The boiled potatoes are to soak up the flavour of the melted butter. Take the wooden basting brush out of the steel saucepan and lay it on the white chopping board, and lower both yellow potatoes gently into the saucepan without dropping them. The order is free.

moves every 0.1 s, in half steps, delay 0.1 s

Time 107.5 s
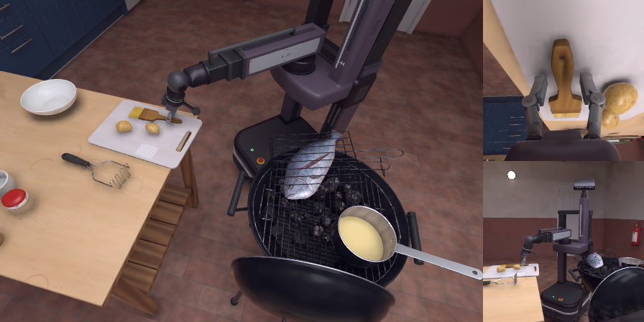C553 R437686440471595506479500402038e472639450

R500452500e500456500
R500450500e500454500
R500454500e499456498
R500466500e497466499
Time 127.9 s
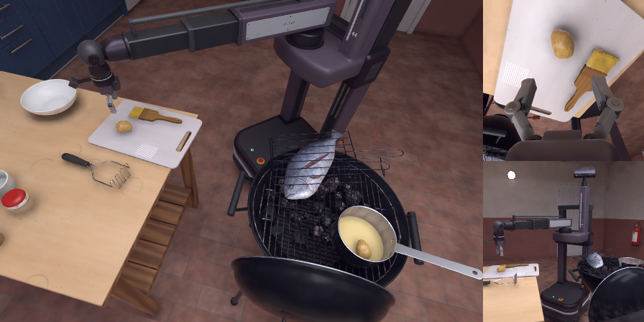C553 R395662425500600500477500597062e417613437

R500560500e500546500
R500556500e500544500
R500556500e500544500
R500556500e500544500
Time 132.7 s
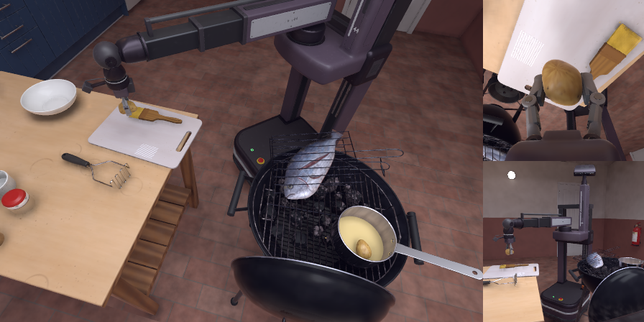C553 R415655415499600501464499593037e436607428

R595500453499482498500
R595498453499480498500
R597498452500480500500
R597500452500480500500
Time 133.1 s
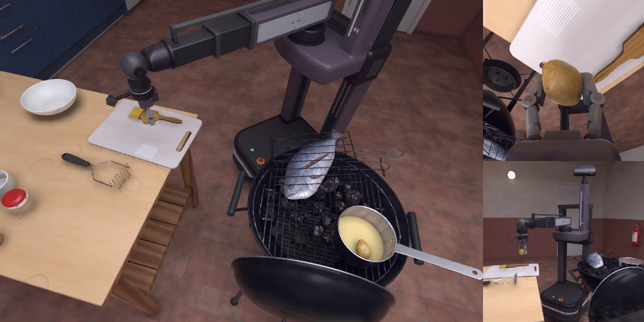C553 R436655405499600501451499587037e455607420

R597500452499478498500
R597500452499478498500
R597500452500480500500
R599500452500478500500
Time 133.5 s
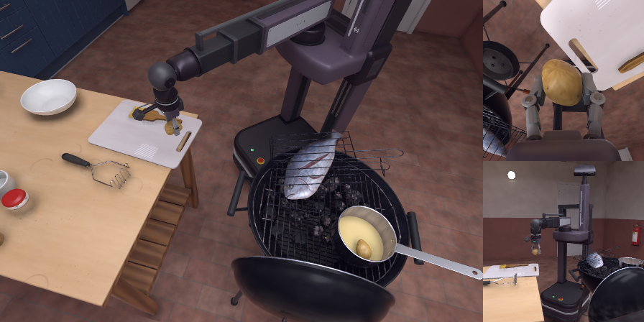C553 R457655394499600501438499579037e474607412

R595500453499478498500
R597500452499478498500
R595500453499478498500
R597500452499476498500
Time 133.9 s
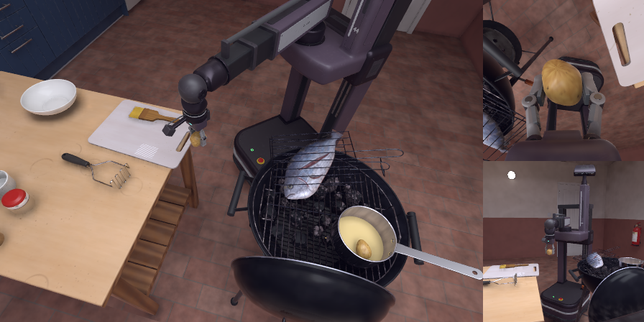C553 R477656384499600500426499567037e492607404

R597500452500476500500
R596500451500476500500
R596500451499476498500
R595500453499478498500
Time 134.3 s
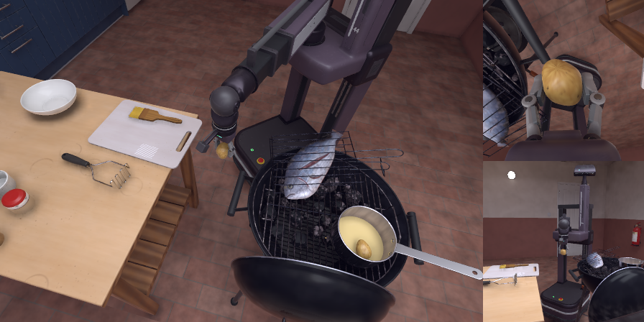C553 R498656373499600500415499553037e510607395

R595500453499478498500
R595500453499476498500
R597500452499476498500
R597500452500478500500
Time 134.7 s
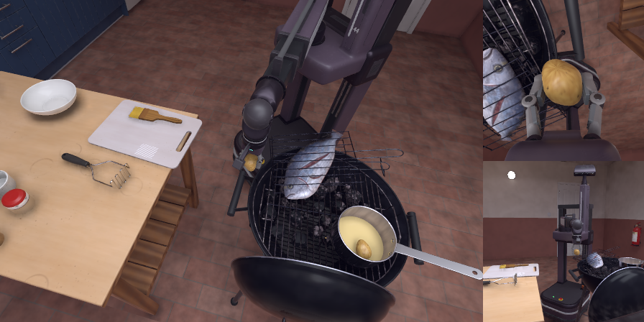C553 R519656363500600500407500537037e527607386

R597500452500478500500
R595500453499478498500
R594500452499478498500
R596500451499478498500
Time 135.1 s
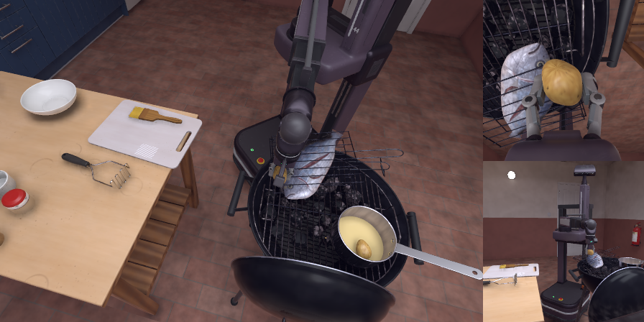C553 R540656352499600500402499522037e544607377

R599500452499478498500
R595500453500478500500
R595500453500478500500
R595500453499480498500
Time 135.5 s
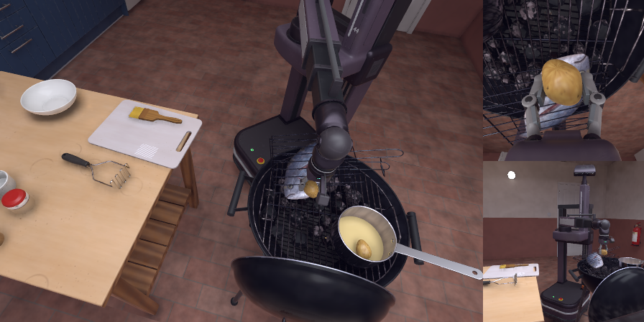C553 R561656342499600500400499505037e562607366

R597500452499480498500
R595500453500480500500
R595500453500482500500
R592500455499484498500
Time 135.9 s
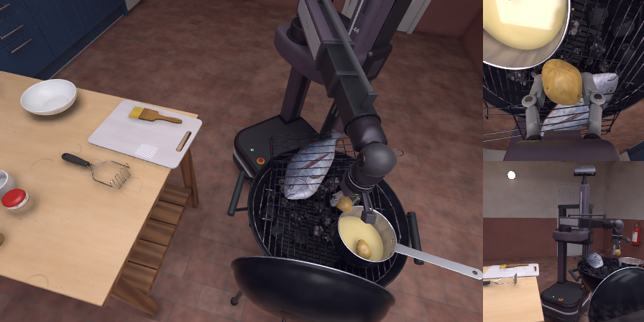C553 R581656331499600500400499490037e580607356

R577500461499486498500
R554500473499490498500
R527498488500494500500
R509498495
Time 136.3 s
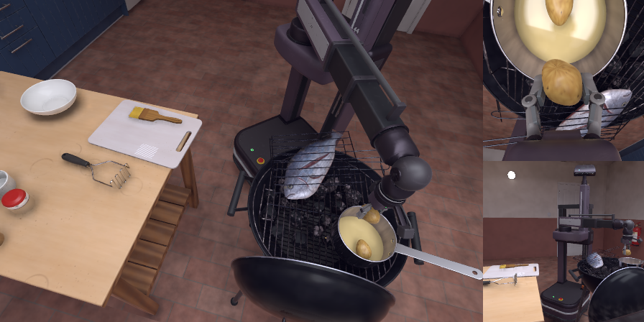C553 R594655325499600500402499483037e591607350

R500500500
hold
hold
R499508498e497508499
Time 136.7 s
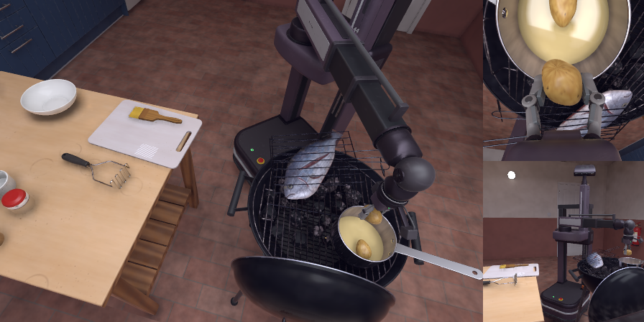C553 R594655325499600500402499482037e591607350

R499522498e497522499
R500538500e497536499
R500550500e498544501
R500558500e498546501
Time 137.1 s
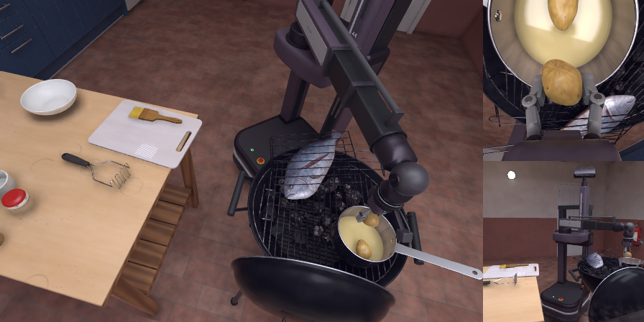C553 R594662325500600500402500482037e591614350

R500558500e498544501
R498556501e498544501
R498556501e498544501
R500556500e498544501
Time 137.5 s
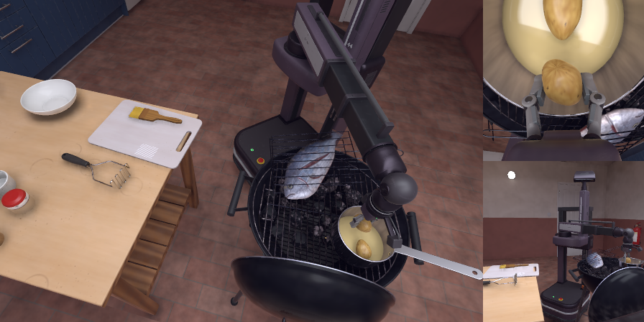C553 R594673325500600500402499482037e591624350

R500556500e500544500
R500552500e500544500
R500542500e498542501
R500526500e500526500
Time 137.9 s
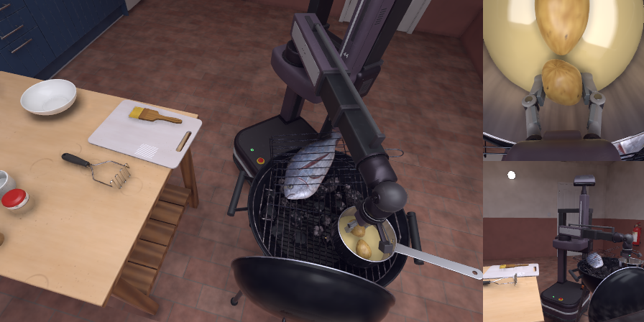C553 R594682325500600500402499482037e591633350

R500506500
hold
hold
hold
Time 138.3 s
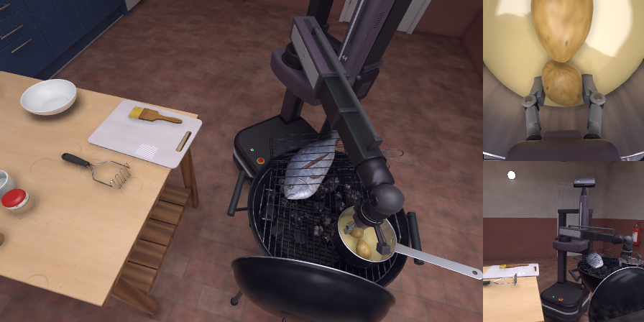C553 R594683325500600500402499482037e591634350

hold
hold
hold
hold
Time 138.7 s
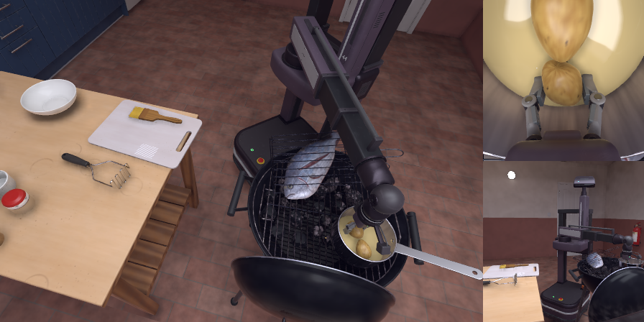C553 R594683325500600500402499482037e591634350

R500500500500500500528
hold
hold
hold
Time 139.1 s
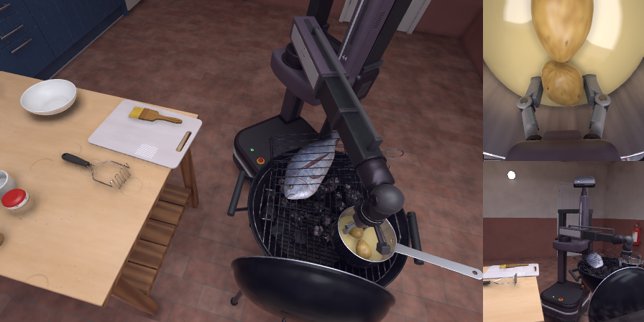C553 R594683325499600500402499482050e591634350

hold
hold
hold
hold
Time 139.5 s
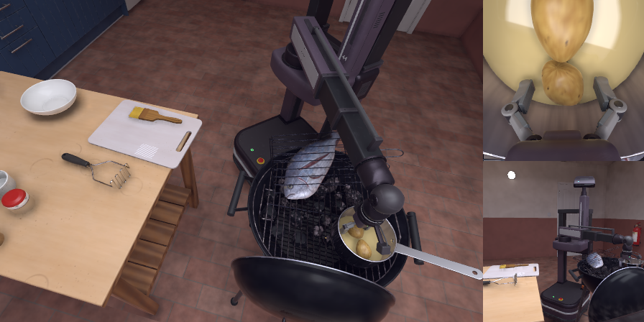C553 R594683325499600500402499482066e591634350

hold
hold
R500492500e497492499
R500478500e497478499
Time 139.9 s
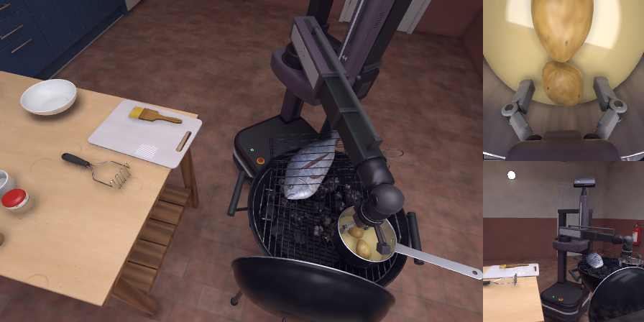C553 R594683325500600500402499482066e591634350

R500464500e497464499
R500452500e497458499
R500442500e497456499
R500442500e497456499
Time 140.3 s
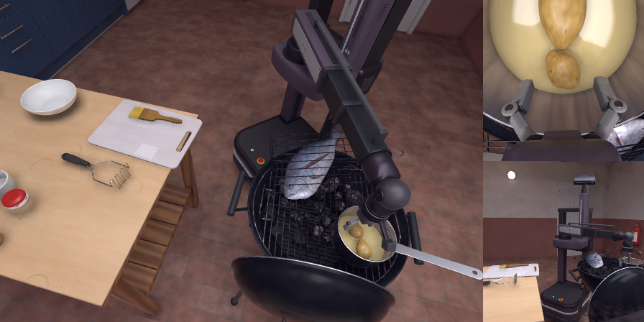C553 R594674325500600500402500482066e591625350

R500442500e497456499
R500440500e497456499
R500444500e497456499
R500442500e497456499
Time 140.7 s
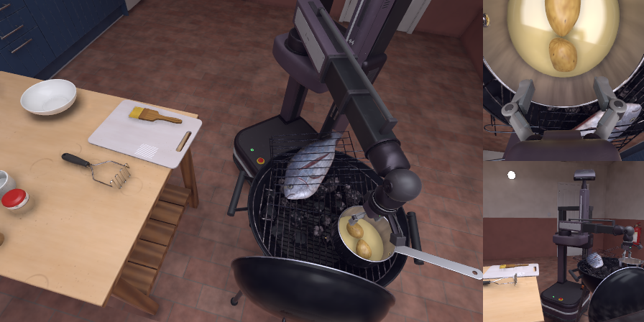C553 R594664325500600500402500482066e591615350

R500442500e497456499
R500442500e497456499
R500442500e497456499
R500442500e497456499
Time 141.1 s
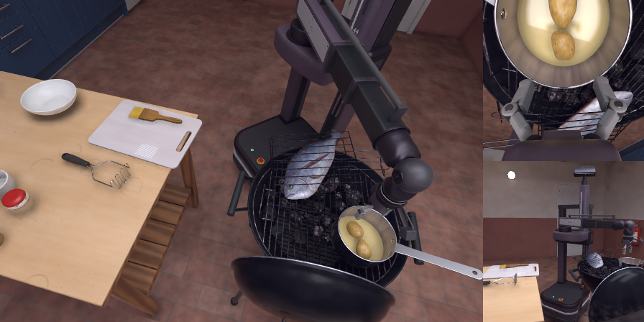C553 R594655325500600500402500482066e591608350

R500448500e497456499
R500460500e497460499
R500478500e497478499
hold
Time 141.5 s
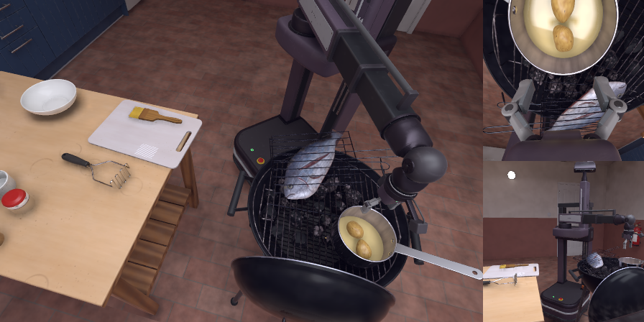C553 R594646325500600500402500482066e591597350

hold
hold
hold
hold
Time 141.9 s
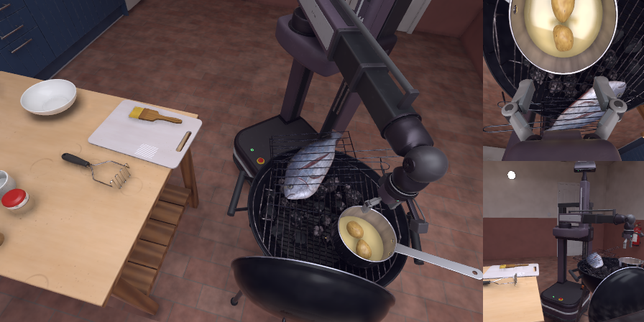C553 R594646325500600500402500482066e591597350

hold
hold
hold
hold
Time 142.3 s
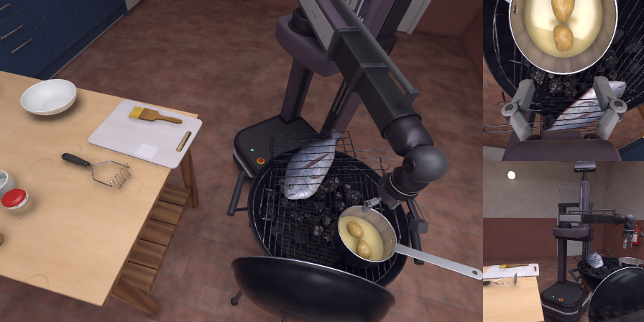C553 R594646325500600500402500482066e591597350

hold
hold
hold
hold
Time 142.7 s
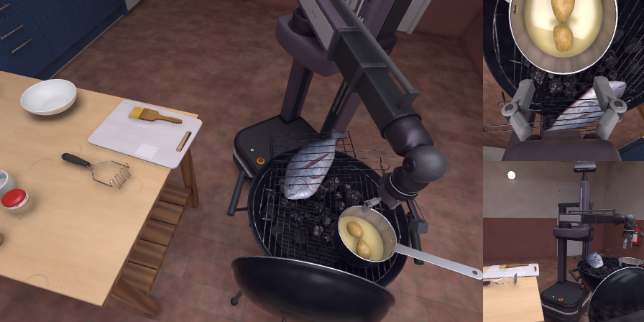C553 R594646325500600500402500482066e591597350

hold
hold
hold
hold
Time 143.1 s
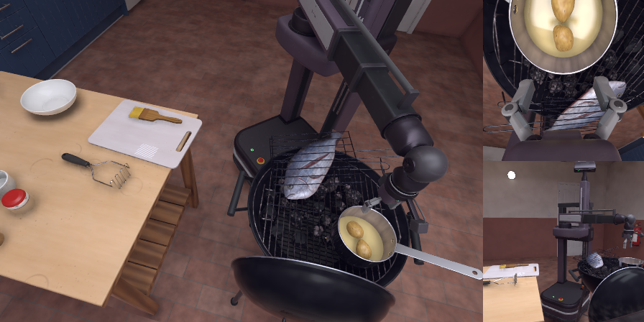C553 R594646325500600500402500482066e591597350

done
